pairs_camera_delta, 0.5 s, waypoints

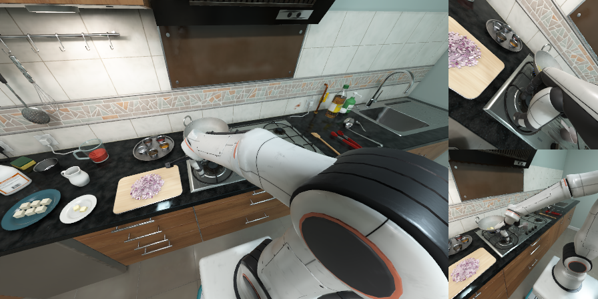R -119 100 744, 13 73 67, -36 -60 72, 25, tips 21 34 177, 21 99 178, 9 62 105, -14 57 94, -30 55 85. Base. Head -16 42. Camera 679, 0 -74 -67

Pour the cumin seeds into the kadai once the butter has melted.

position x=+1 y=+0 z=+0 rotation rx=+0.0 ry=-0.1 rz=+0.1 grip=-1 thumb thumb_x=+0 thumb_y=+0 thumb_z=+0 index index_x=+0 index_y=+0 index_z=+0 middle middle_x=+0 middle_y=+0 middle_z=+0 ring ring_x=+0 ring_y=+0 ring_z=+0 little little_x=+0 little_y=+0 little_z=+0 | base forward=+0 left=+65 turn_left=+0.2
